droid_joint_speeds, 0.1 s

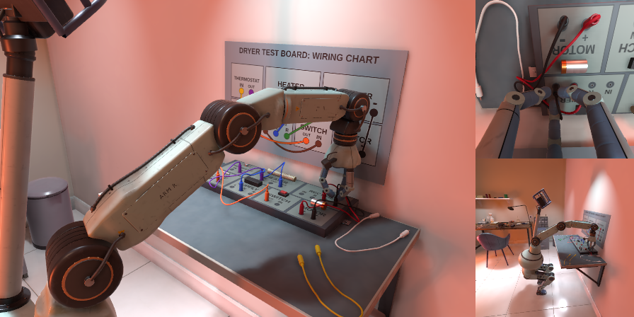R joints 19 37 44 5 85 -77, 618 -193 67, 0 0 -100, 52 85 0, 13, tips 0 -15 146, 13 7 146, -12 6 146. Torso joints 19. Base. Camera -222 -545 505, 71 61 -36, 66 -76 1

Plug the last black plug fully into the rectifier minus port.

[0.00, 0.03, -0.09, 0.00, 0.06, 0.00, 0.84, 0.000, 0.000, 0.000, 0.009, 0.005, 0.010, 0.000, 0.000, 0.000, 0.000, 0.000, 0.000, 0.00]
